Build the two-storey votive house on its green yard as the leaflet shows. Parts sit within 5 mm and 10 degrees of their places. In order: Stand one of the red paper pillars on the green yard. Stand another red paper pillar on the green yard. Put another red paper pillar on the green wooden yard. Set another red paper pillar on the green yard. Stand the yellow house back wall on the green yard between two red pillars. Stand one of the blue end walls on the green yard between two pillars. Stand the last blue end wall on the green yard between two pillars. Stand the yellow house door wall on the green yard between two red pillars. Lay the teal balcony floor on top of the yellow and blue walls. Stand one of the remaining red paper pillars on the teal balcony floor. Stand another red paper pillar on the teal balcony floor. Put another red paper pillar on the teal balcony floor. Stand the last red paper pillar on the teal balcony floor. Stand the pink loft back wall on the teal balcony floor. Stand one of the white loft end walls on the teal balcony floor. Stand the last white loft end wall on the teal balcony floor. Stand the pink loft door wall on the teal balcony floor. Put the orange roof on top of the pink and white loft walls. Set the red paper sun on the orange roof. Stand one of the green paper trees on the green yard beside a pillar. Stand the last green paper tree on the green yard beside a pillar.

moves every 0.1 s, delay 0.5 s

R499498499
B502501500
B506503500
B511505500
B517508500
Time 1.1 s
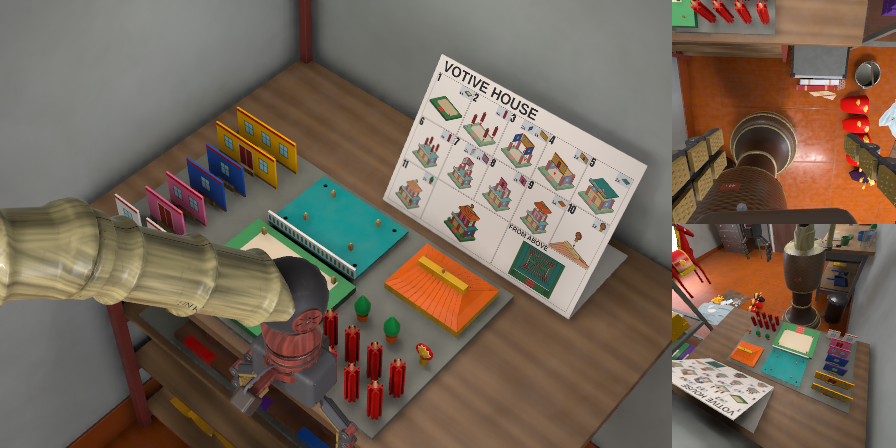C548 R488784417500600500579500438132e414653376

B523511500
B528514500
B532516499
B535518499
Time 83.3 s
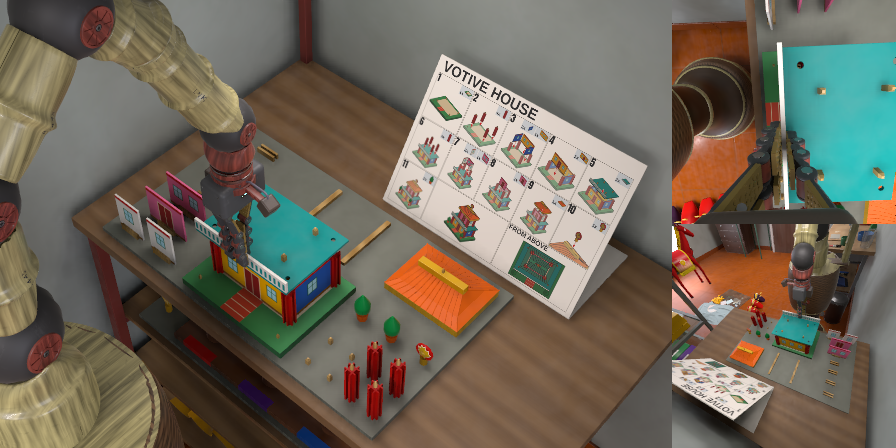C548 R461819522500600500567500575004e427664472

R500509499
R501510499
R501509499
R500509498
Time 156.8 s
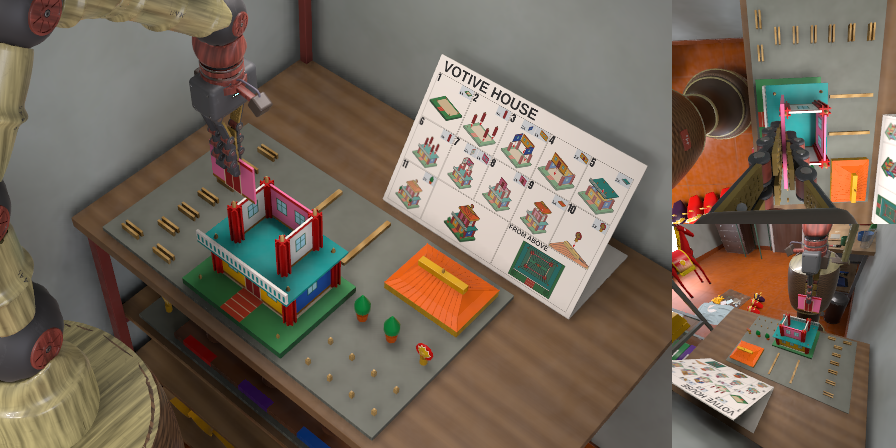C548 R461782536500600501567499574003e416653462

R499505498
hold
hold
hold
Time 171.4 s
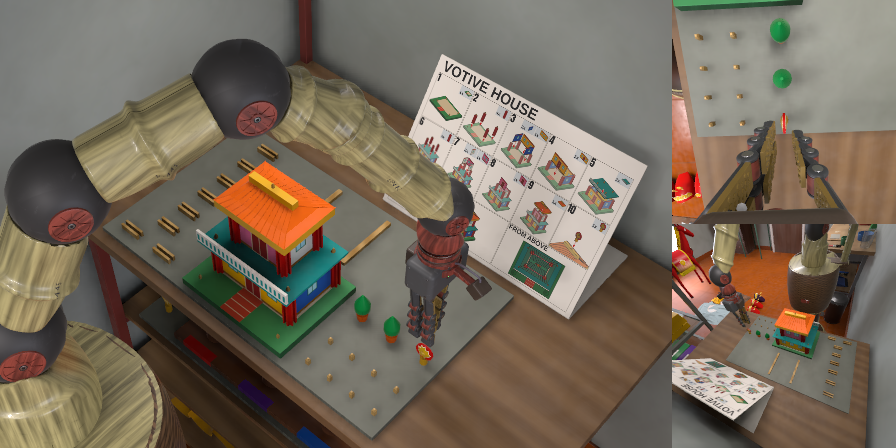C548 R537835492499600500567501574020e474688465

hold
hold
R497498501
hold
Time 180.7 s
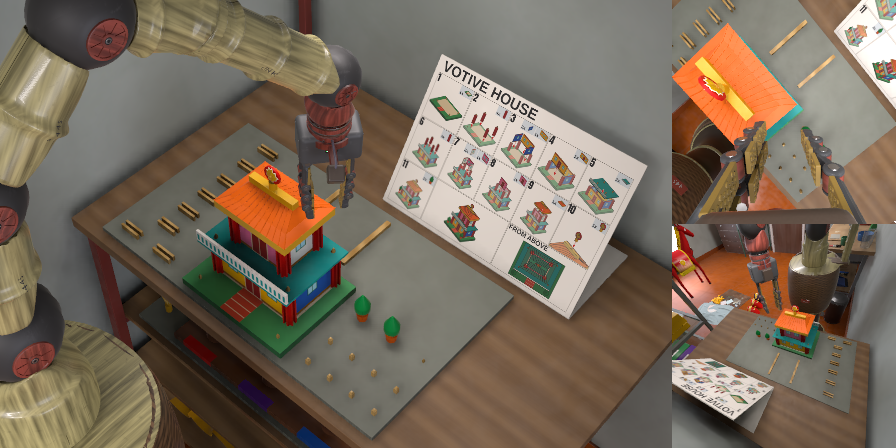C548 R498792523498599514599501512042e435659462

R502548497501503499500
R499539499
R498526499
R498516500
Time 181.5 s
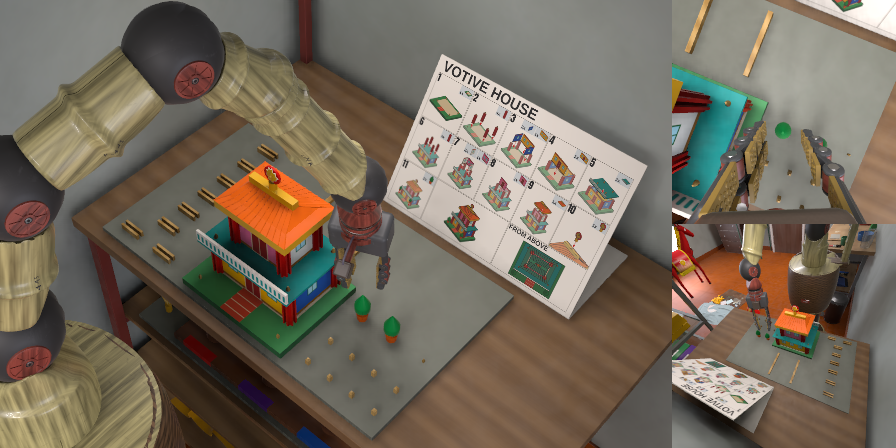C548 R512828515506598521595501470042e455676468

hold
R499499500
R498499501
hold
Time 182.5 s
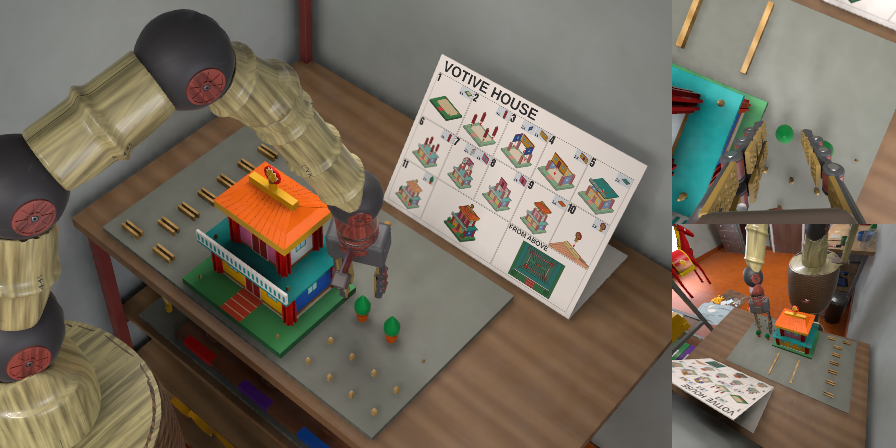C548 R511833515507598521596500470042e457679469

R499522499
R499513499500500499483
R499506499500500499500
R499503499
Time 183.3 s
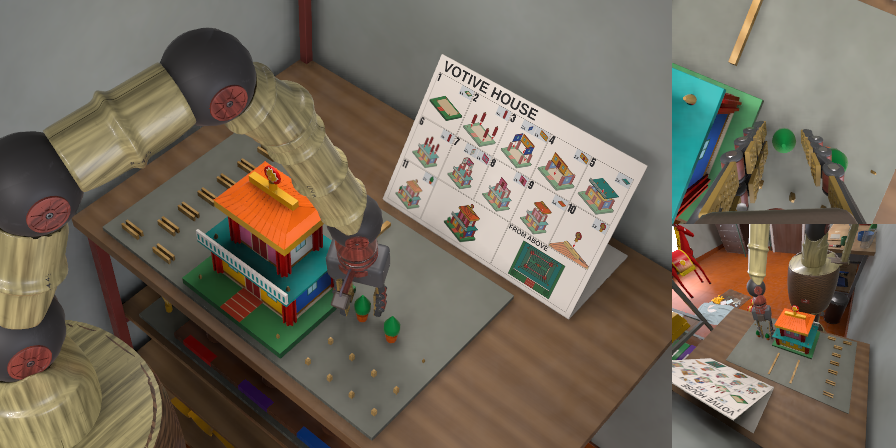C548 R511846515507598520595500470042e462688473

hold
hold
R499492500
R498484499
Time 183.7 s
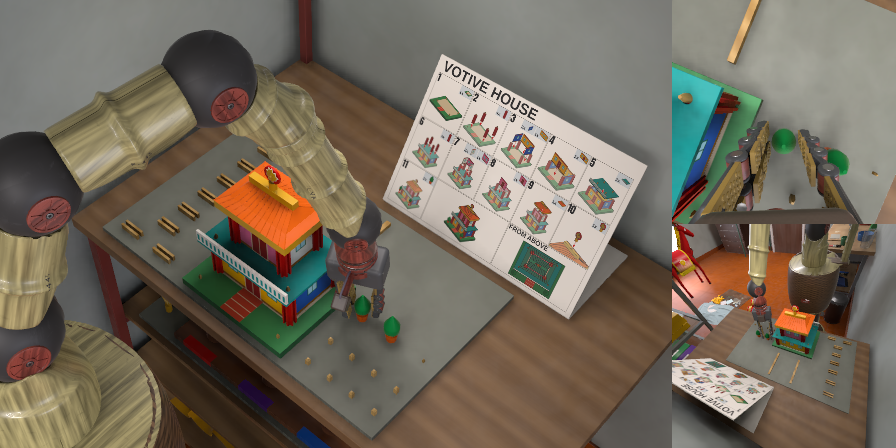C548 R511847515507598520596499470031e462689473

R496472496
R491465491
R482467484
R474476477
R469486472
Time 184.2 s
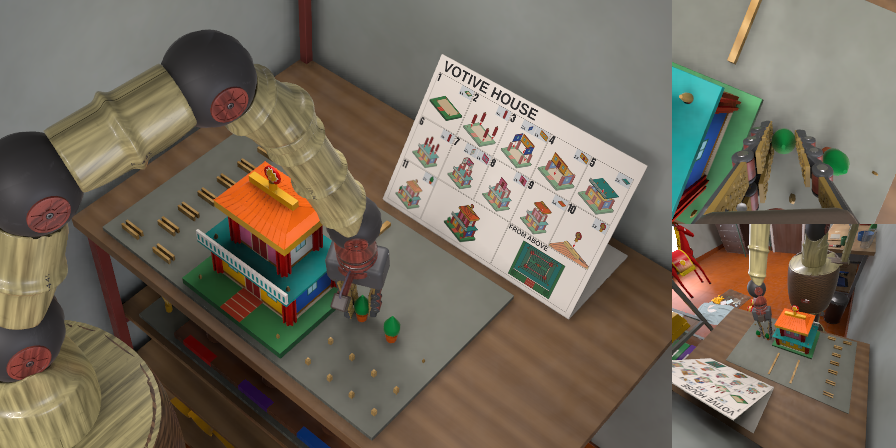C548 R511845515507598520596499470026e461686472

R468493471
R471497474
R476498479
R479498482
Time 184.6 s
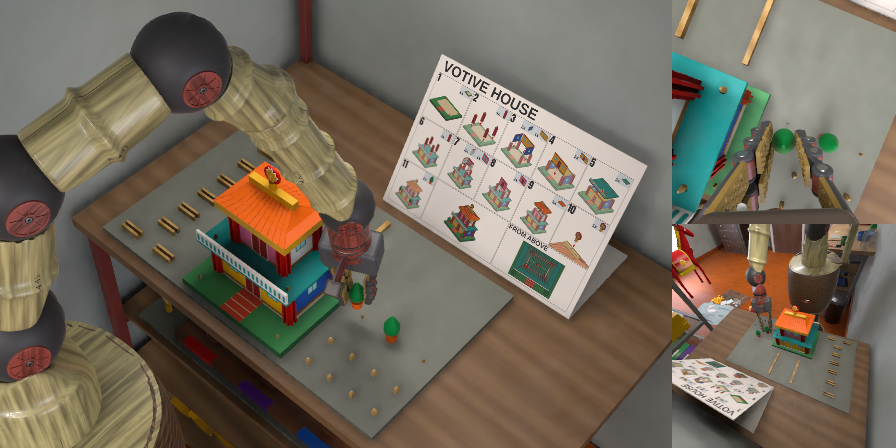C548 R507834512507598521596499470026e454678467

R479497483
R479496483
R477496484
R477495487
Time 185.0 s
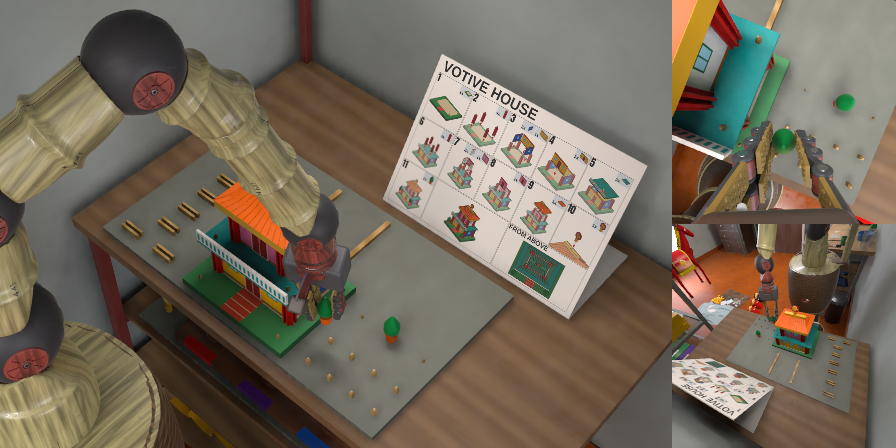C548 R495830500508597521596499470026e445672459

R477495492
R481497503
R486501513
R493508518
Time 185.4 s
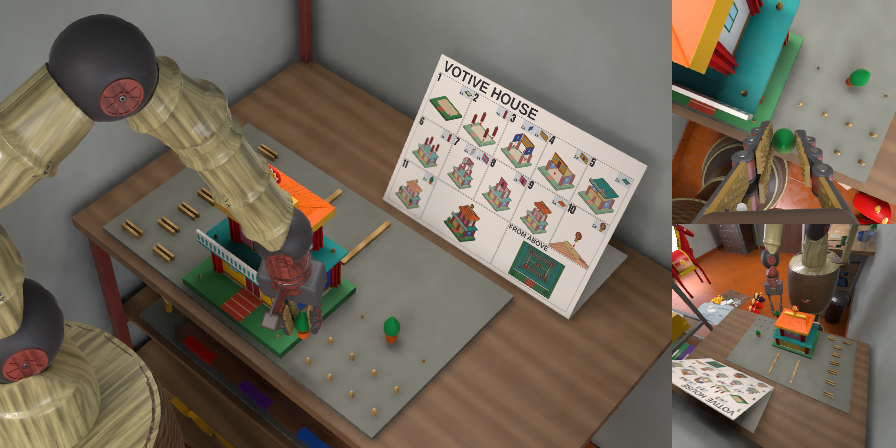C548 R486829493507598521596499470026e438670454

R498514519
R501517517
R501517514
R501513510
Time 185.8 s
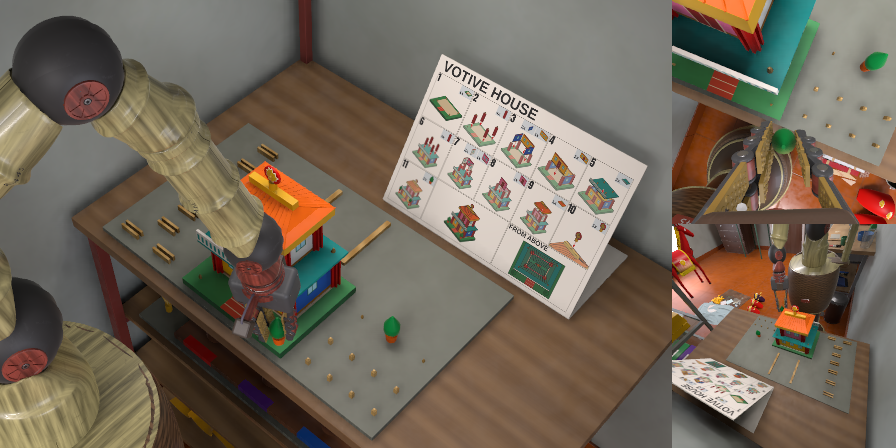C548 R476828490507598521595499470026e431667452

R501508507
R500503503
R500500500
hold
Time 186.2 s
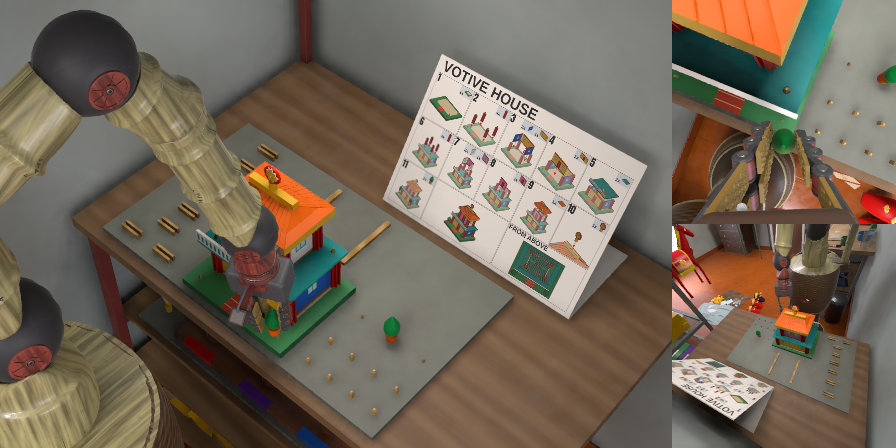C548 R475834499507598520596499470026e435671459

hold
hold
hold
hold
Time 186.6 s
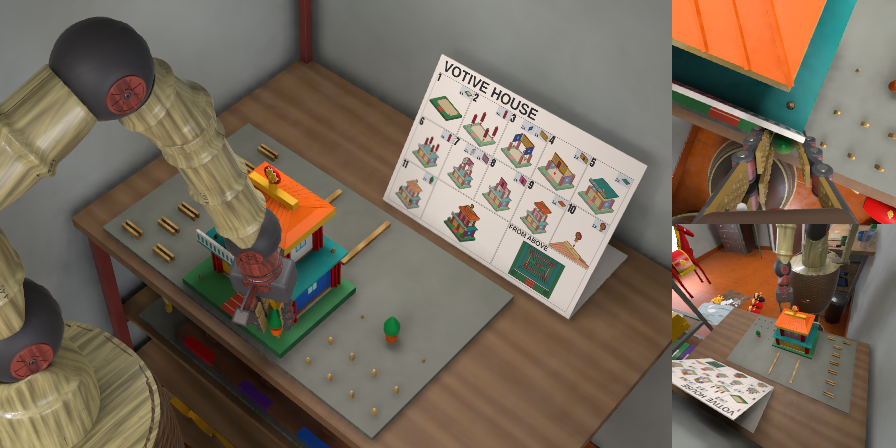C548 R475838502507598520596499470026e437676462

R500499498
hold
R500499499
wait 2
R499502499
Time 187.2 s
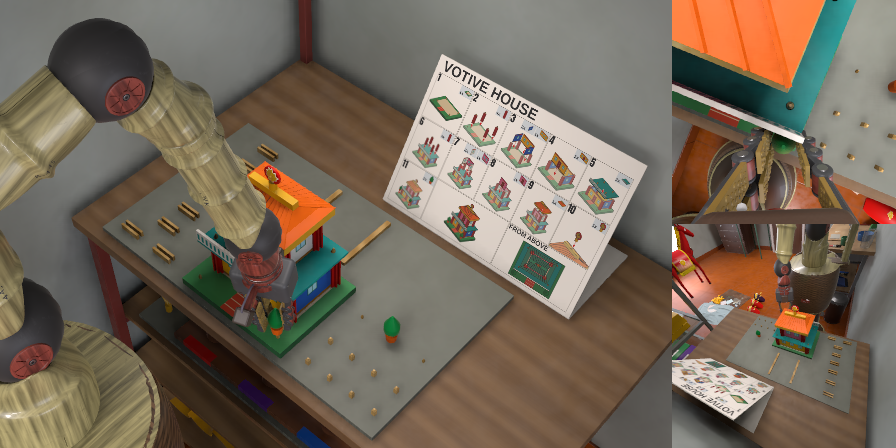C548 R475838502507598520596499470026e436676461

R499505499501500500500
R499506499
R500506499
R500507499
R500506500
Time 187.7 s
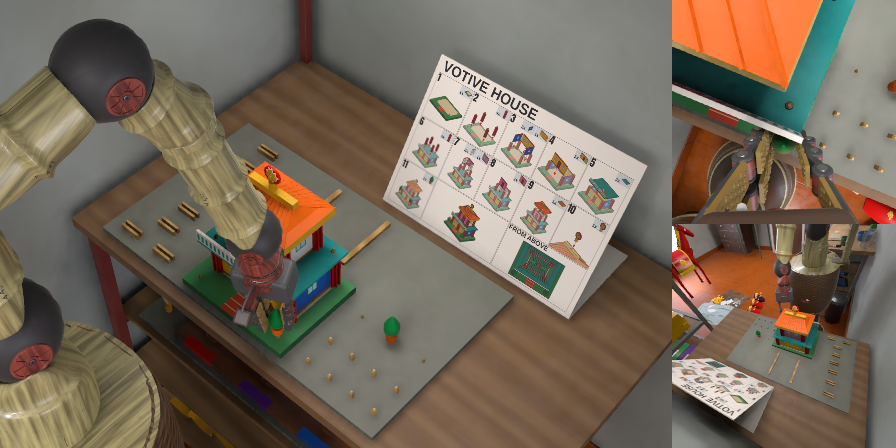C548 R476839502507598521596499470026e437676461

hold
hold
hold
R499499499500500500510
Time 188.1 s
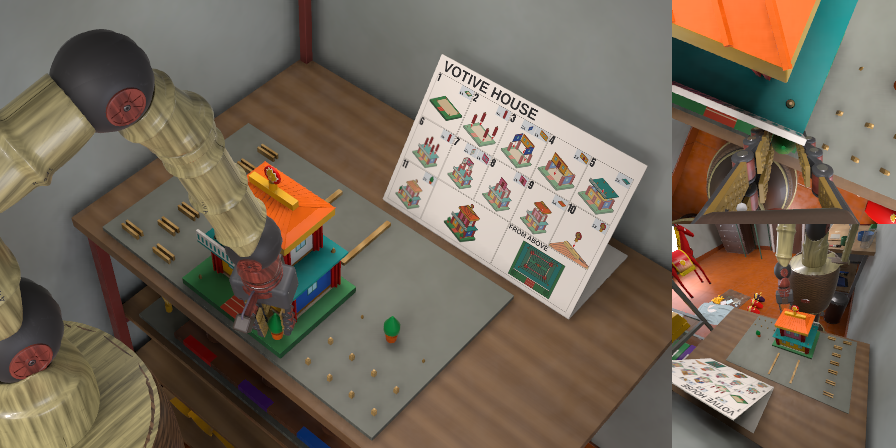C548 R476842502507597521596500470026e437680461

hold
hold
hold
hold
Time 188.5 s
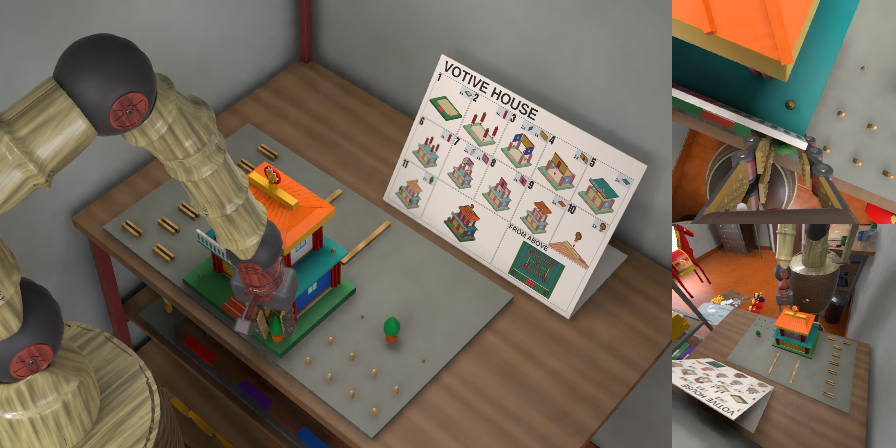C548 R476843502507597521596500470026e437681461

R500499499
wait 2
R499495497
R499489495
R498480492
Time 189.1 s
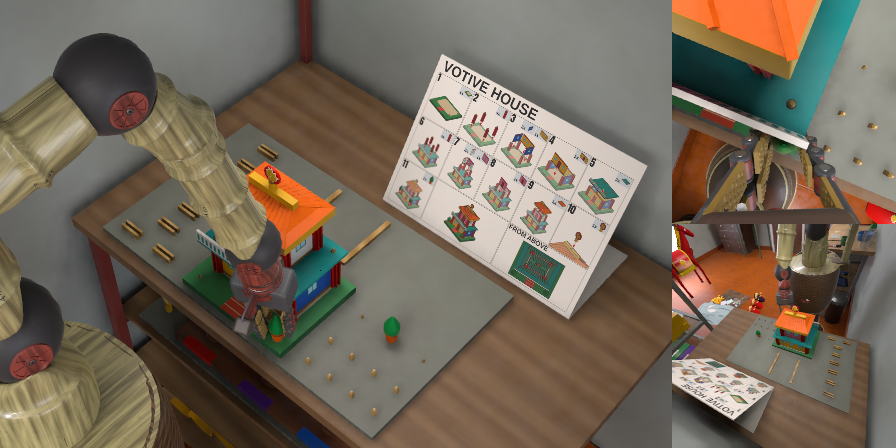C548 R475843502507598521596500470033e437681461

R497473488
R497470486
R497472487
R498475489
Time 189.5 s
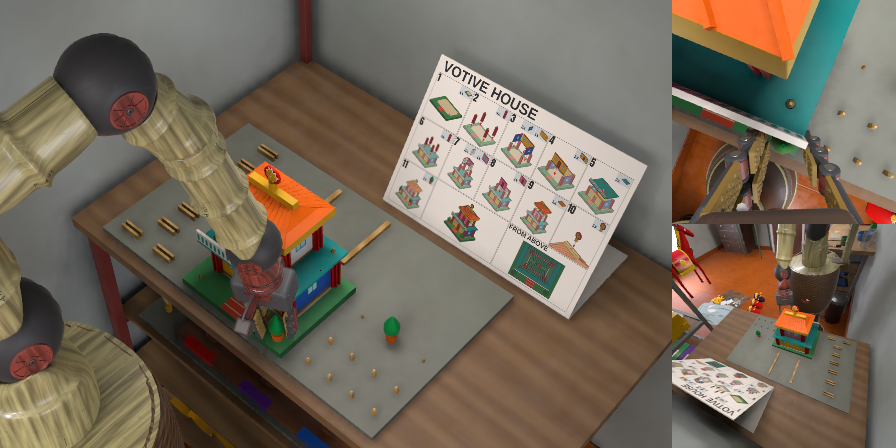C548 R475843502507598521596500470036e436680461

R499476490
R505478492499502500505
R512481494499504501500
R521487499499506501500
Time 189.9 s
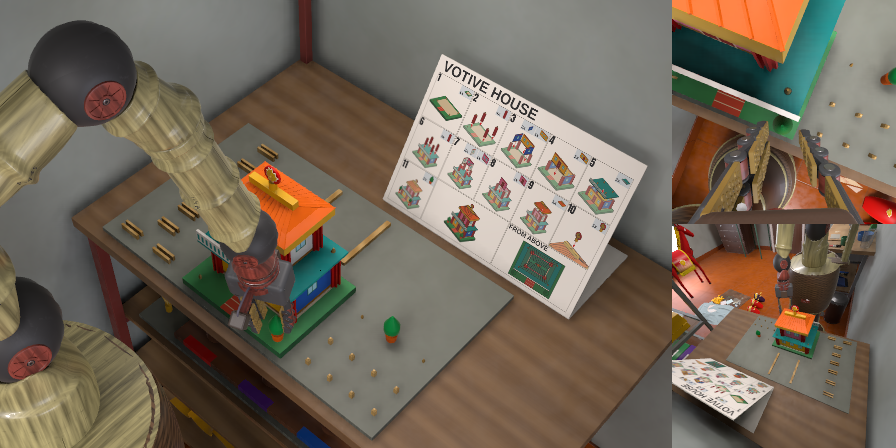C548 R474831497507597522596499471036e431669455

R530493504499507500500
R534498507499508500500
R535500507499508500500
R535501508500508500500
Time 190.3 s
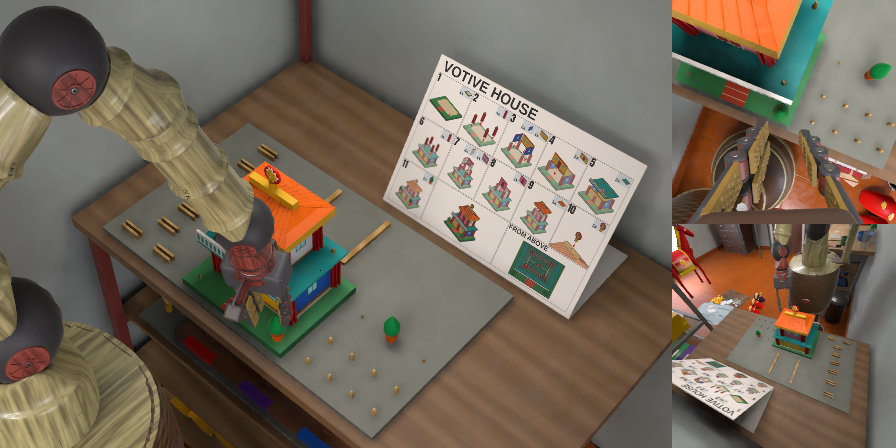C548 R475823493508597521595499469036e428664451

R535502508500508500500
R539502509499509500500
R544503511499510500500
R545506512499511500500
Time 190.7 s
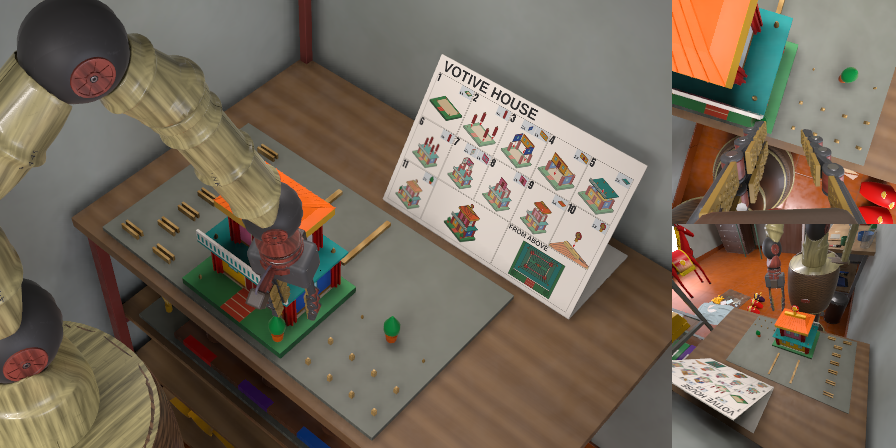C548 R488820495509598519591500459041e437663455

R541509511500510500500
R531513508500507499500
R520520505500505499500
R510522503500503499500
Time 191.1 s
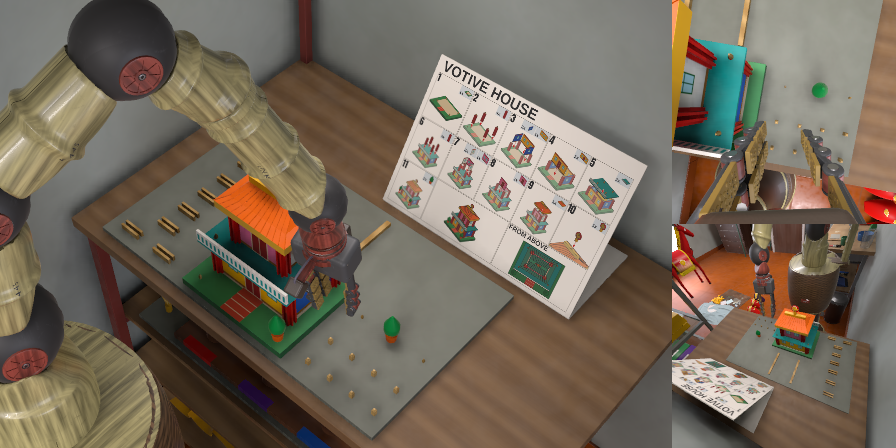C548 R502821499510598517586500449041e446666459

R503517501
R499508500
R497502499
hold
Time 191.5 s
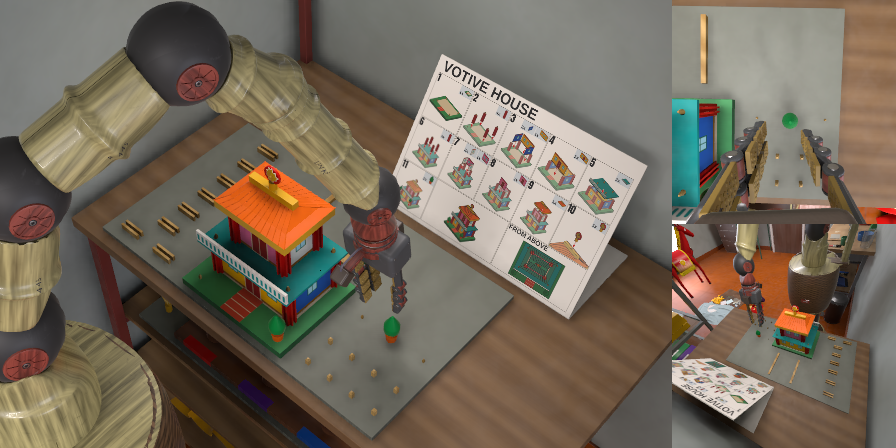C548 R520825503511598514578501438041e458673464

hold
hold
hold
hold
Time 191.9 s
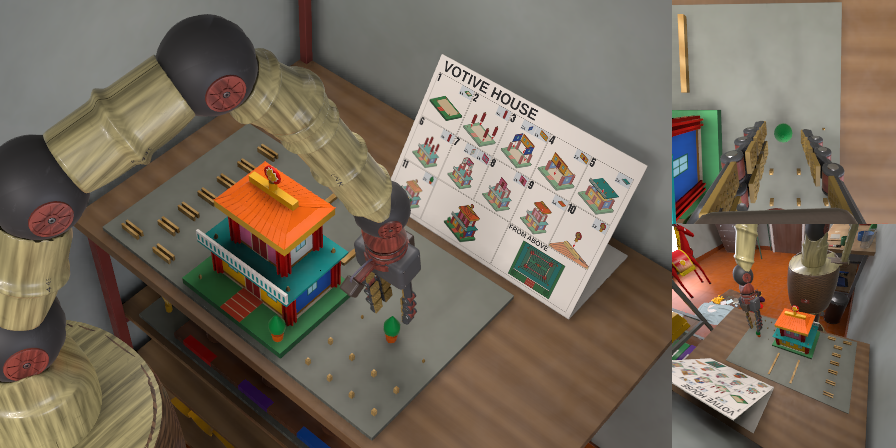C548 R523833504511598514577500436041e463679467

R499498500
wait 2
R498505500
R498513500
R499522500
R499526500
R498522500
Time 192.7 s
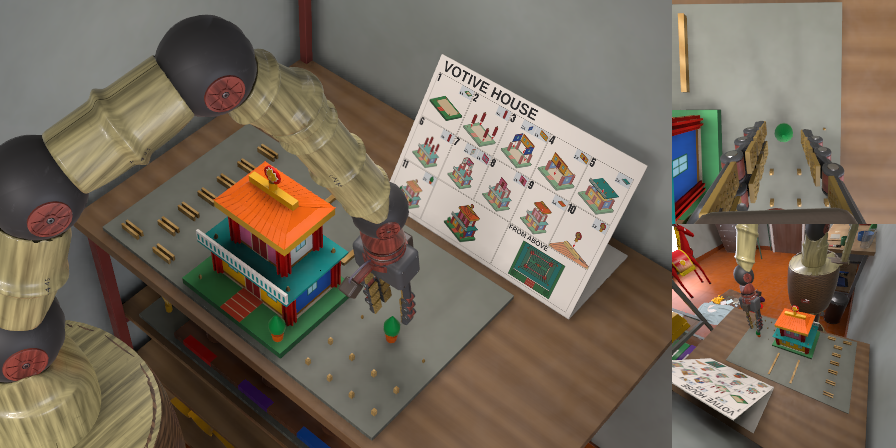C548 R523833504512598514577500436041e463679467

R498513499500500500483
R500505499500500499500
R498503499
hold
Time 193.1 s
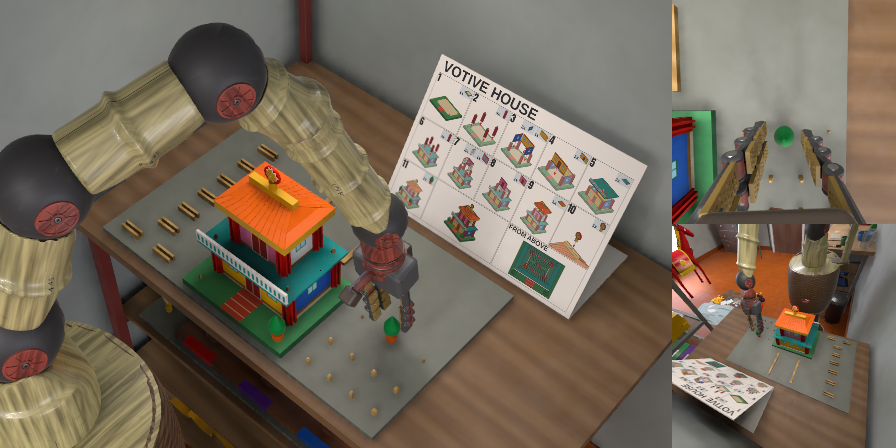C548 R523841505512598514577500436041e466683468

hold
hold
hold
hold
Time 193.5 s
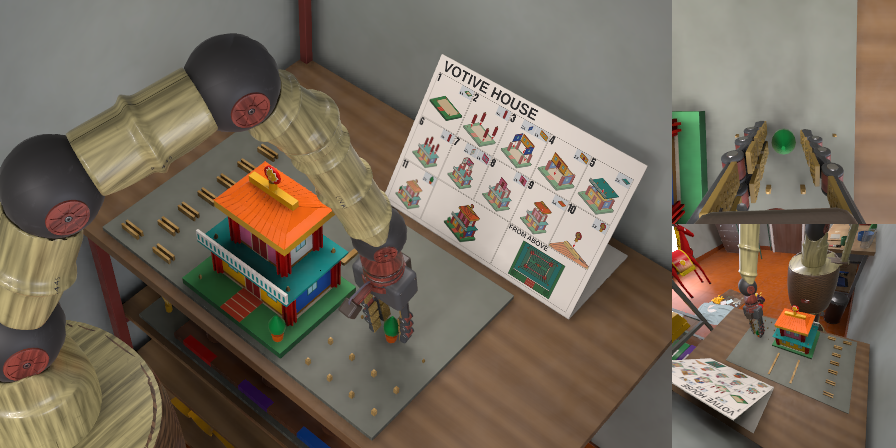C548 R523847505512598514577500436035e469688470

hold
R499491500
R498482499
R495467498
R489457496
R477455492
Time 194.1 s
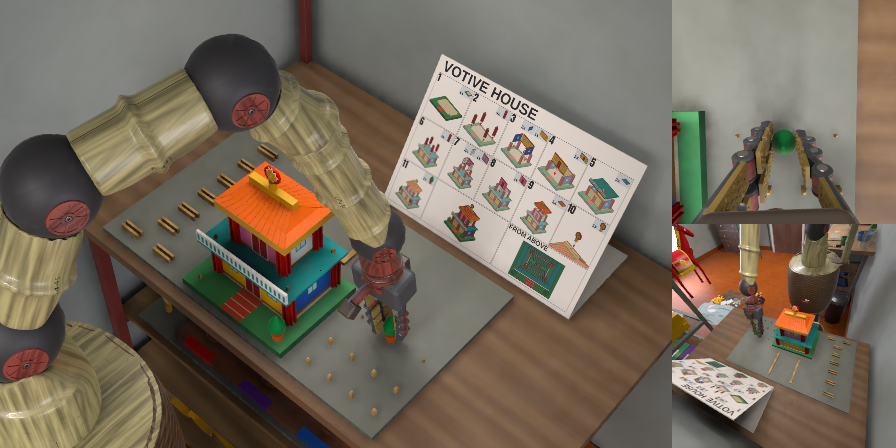C548 R523847505512598514577500436026e469688470

R463462488
R452472484
R445482482500500501500
R439487484
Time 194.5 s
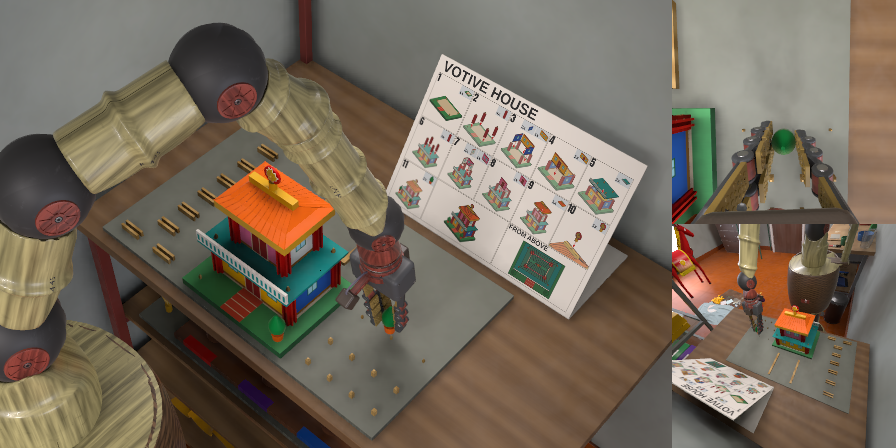C548 R522838504512598514577499436026e465683468

R436488489
R435488499
R435489509
R439490522
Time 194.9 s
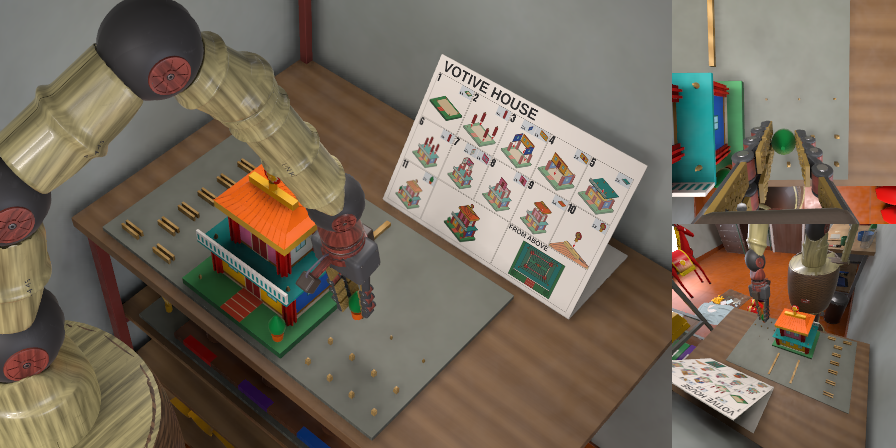C548 R505823498513598514576499436026e450668462

R443490531
R446490537
R448491539
R452493537
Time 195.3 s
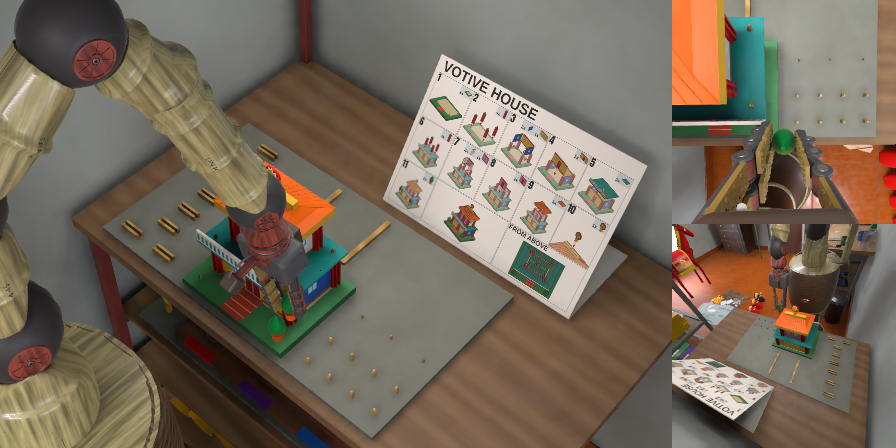C548 R475818497513598514576499435026e429658457

R458498535
R467509533502500502500
R476521532
R489534526
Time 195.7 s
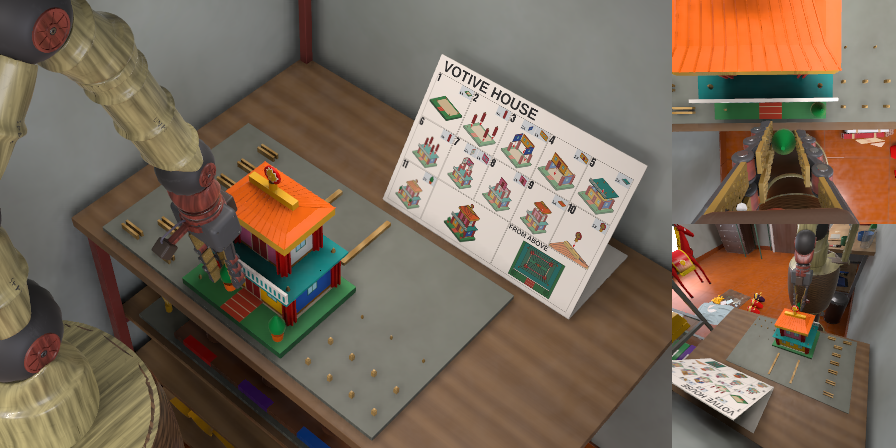C548 R455815510513598513576499435026e419655459

R499541520
R505540514
R507533509
R506523505
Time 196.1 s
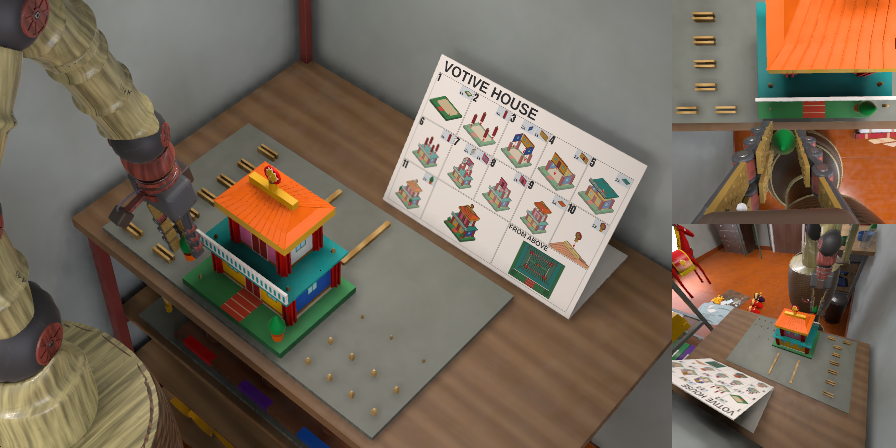C548 R438818526512598514576500435026e412659469

R503514503
R501506501
hold
hold
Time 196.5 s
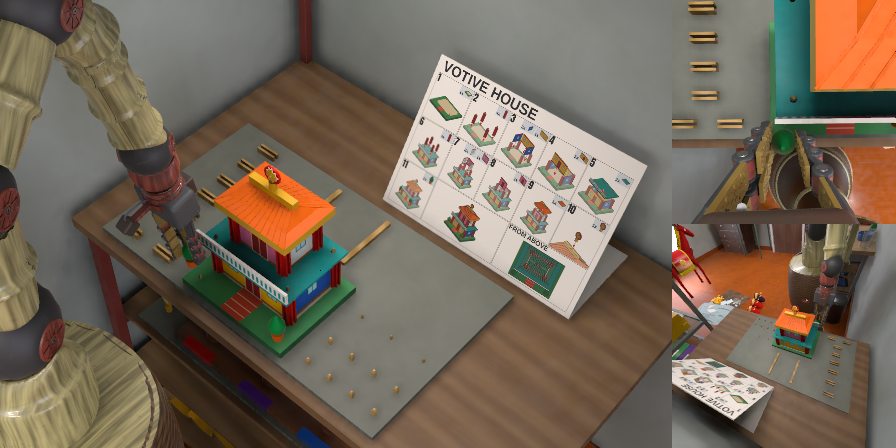C548 R438833533511598514576500435026e416668481

R501498499
hold
hold
hold
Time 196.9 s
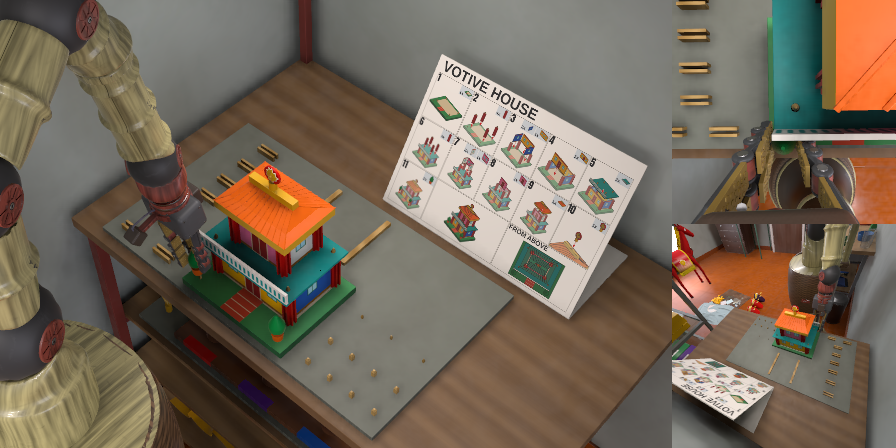C548 R440839535511598515576501435026e418675485

hold
hold
R501499498
hold
hold
